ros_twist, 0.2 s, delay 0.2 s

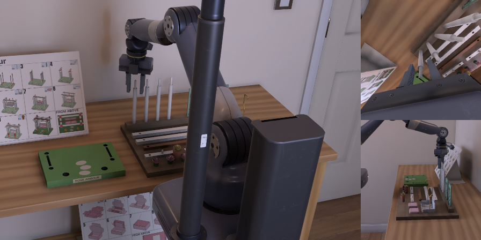R 672 70 180, -1 0 -100, -49 -87 0, 36. Base. Camera -956 584 1021, 80 -34 -49, -35 -93 8

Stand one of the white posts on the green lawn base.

twist: {linear: {x: 0.000, y: 0.001, z: -0.018}, angular: {x: 0.00, y: 0.00, z: 0.00}}
gripper: {position: 0.036}
cmd_vel: {linear: {x: 0.000, y: 0.000}, angular: {z: 0.00}}
